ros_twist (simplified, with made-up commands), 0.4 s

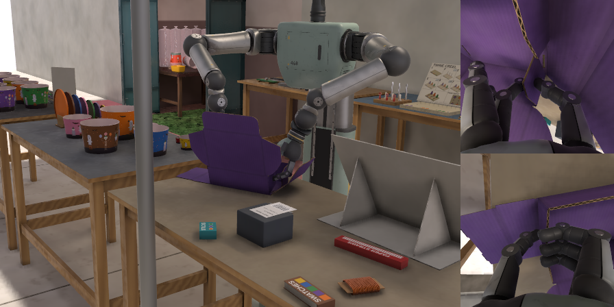R 541 -122 53, 5 14 -99, -6 99 14, 0, tips 0 -1 145, 23 11 108, 0 12 108, -23 11 108. L 584 143 56, 34 -30 -89, 4 95 -31, 0, tips 0 2 140, 23 -89 140, 0 -10 147, -23 -84 143. Base. Camera 2153 1113 625, -78 -58 -25, -60 80 1

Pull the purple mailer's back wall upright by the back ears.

right_twist: {linear: {x: 0.063, y: 0.015, z: -0.011}, angular: {x: -0.01, y: 0.11, z: 0.00}}
right_gripper: {position: 0.000}
right_thumb: {thumb_x: 0.000, thumb_y: 0.003, thumb_z: -0.001}
right_index: {index_x: 0.000, index_y: 0.000, index_z: 0.000}
right_middle: {middle_x: 0.000, middle_y: 0.000, middle_z: 0.000}
right_ring: {ring_x: 0.000, ring_y: 0.000, ring_z: 0.000}
left_twist: {linear: {x: 0.000, y: 0.000, z: 0.000}, angular: {x: 0.00, y: 0.00, z: 0.00}}
left_gripper: {position: 0.000}
left_thumb: {thumb_x: 0.000, thumb_y: 0.000, thumb_z: 0.000}
left_index: {index_x: 0.000, index_y: 0.000, index_z: 0.000}
left_middle: {middle_x: 0.000, middle_y: 0.000, middle_z: 0.000}
left_ring: {ring_x: 0.000, ring_y: 0.000, ring_z: 0.000}
cmd_vel: {linear: {x: 0.000, y: 0.000}, angular: {z: 0.000}}
